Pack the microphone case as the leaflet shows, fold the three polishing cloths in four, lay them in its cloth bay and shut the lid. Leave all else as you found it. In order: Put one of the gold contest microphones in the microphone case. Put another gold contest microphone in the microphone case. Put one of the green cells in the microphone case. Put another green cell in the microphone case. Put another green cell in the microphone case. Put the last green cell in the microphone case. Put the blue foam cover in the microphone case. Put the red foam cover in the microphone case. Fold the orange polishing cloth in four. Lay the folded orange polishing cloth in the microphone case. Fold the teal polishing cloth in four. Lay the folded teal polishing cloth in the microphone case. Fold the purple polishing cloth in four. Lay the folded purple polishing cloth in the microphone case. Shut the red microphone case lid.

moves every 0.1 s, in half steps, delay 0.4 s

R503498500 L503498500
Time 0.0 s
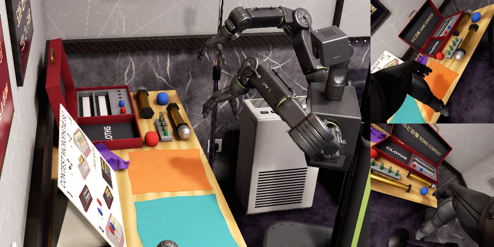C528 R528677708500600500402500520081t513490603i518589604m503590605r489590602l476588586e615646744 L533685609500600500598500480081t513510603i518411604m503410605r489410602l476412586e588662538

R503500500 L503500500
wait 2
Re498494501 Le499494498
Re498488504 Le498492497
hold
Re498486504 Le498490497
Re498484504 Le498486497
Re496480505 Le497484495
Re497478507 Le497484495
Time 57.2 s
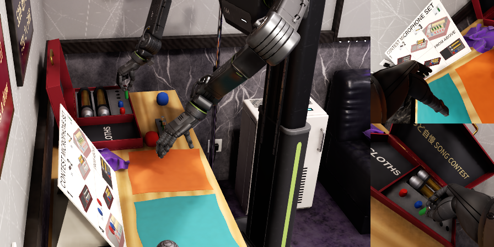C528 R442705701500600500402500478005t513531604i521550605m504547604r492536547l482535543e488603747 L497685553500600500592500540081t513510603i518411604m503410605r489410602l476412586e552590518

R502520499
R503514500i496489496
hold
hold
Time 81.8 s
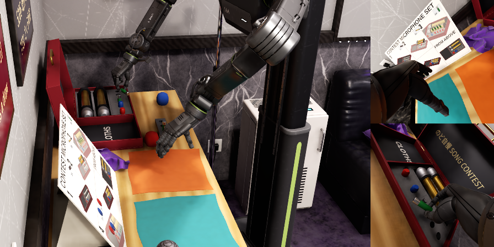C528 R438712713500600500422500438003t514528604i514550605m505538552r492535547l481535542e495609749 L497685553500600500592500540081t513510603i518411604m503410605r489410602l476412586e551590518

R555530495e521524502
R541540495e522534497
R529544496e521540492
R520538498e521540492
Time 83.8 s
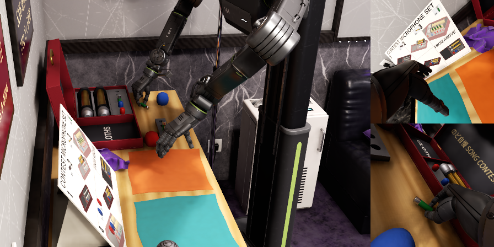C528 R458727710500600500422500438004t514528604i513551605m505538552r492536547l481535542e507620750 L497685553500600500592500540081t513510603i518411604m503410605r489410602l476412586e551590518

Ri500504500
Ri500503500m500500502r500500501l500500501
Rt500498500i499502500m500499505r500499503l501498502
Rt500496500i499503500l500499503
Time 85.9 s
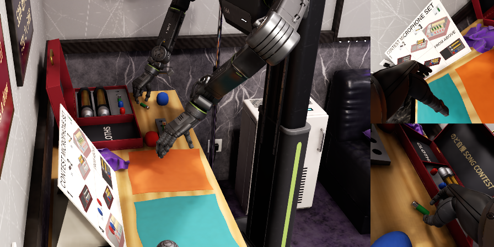C528 R459722709495600505422499437017t512519604i513560605m505537562r492533555l482533550e503615751 L497685553500600500592500540081t513510603i518411604m503410605r489410602l476412586e551590518

R514498485530498525500
R514498482530498525500t500499500i499501500
R513498484530496525500
R514498485529496526500i500501500
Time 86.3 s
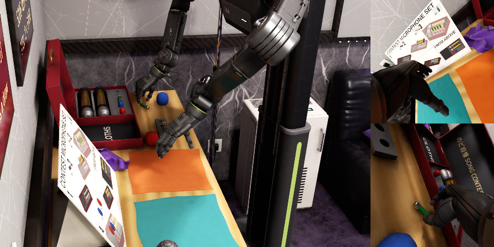C528 R461722707481596522423499436017t512519604i513560605m505537562r492533555l482533550e501615750 L497685553500600500592500540081t513510603i518411604m503410605r489410602l476412586e551590518

R514498485529498526500
R515498487527498525500
R510498490520498518500
hold
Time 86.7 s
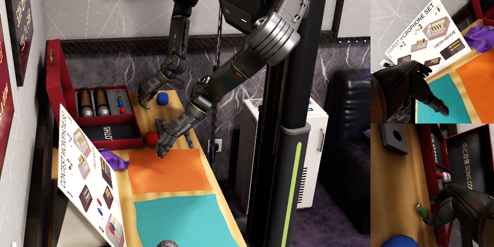C528 R462721705468588537424500435017t512519604i512560605m505537562r492533555l482533550e501621747 L497685553500600500592500540081t513510603i518411604m503410605r489410602l476412586e551590518

hold
hold
R502510503500502500500t500501500i499499500
R503518505t500504500i500497500m500500499
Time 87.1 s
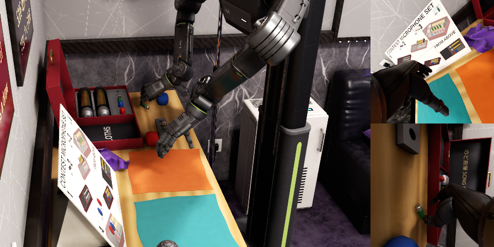C528 R464720703456575550425500434018t512518604i513561605m505537562r492533555l482533550e503627744 L497685553500600500592500540081t513510603i518411604m503410605r489410602l476412586e551590518

R503524505t500501500i500499500m499500500
R502522503t500503500i500497500m499500500
R501518502t500499500i500500501m500500501
R501514502
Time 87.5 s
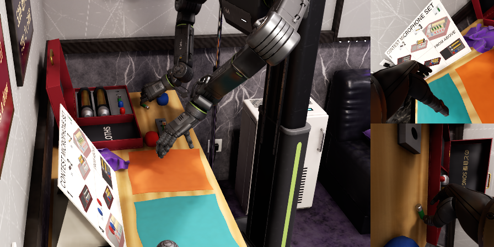C528 R464721703455574550425500434017t512519604i512560605m505537562r492533555l482533550e504628743 L497685553500600500592500540081t513510603i518411604m503410605r489410602l476412586e551590518

R501512502i500501500
R501508502
hold
R503502500
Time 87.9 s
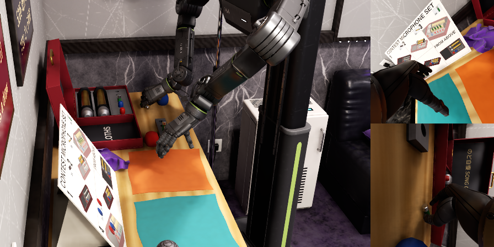C528 R464725704456574551425500434015t512521604i513559606m505537562r492533555l482533550e505631742 L497685553500600500592500540081t513510603i518411604m503410605r489410602l476412586e551590518

hold
hold
hold
Rt501502500i500497500
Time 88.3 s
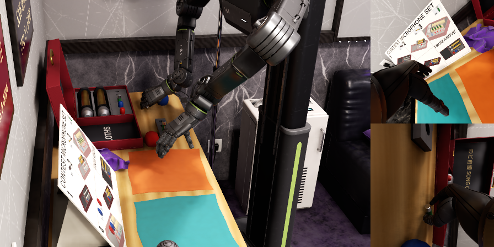C528 R464727704456574551425500434016t512520604i513559605m505537563r492533555l482533550e505632741 L497685553500600500592500540081t513510603i518411604m503410605r489410602l476412586e551590518

Rt500504500i500495500
Ri500495500
Rt500504500i500495500
Rt500503500i500495500
Rt500503500i500495500
Rt500503500i501494500
Rt500503500i501494500
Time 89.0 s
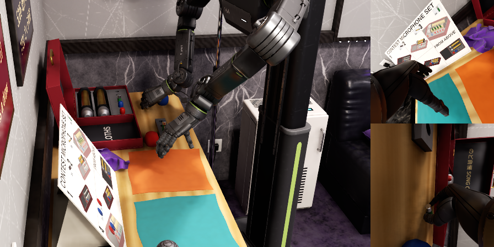C528 R464727704456574551425500434011t513523604i513555605m505537563r492533555l482533550e505632741 L497685553500600500592500540081t513510603i518411604m503410605r489410602l476412586e551590518

Rt500501500i500497499
Rt501507498i501492497m500500498r500500499l500500499
Rt501513496i502487495m500500497r500500497l500500498
Rt501508497i501493497l501500498
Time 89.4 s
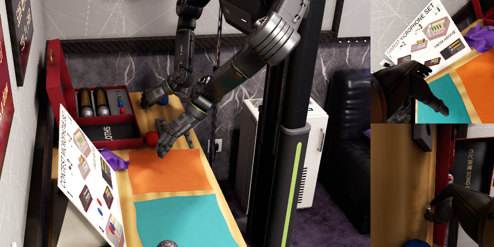C528 R464727704456574551425500434005t513526604i513550606m505537563r492533555l482533550e505632741 L497685553500600500592500540081t513510603i518411604m503410605r489410602l476412586e551590518

Rt501506498i501495498m500500497l501500498
Rr500500498l501500498
Rm500500497r500500498l500500498
Rl500500498
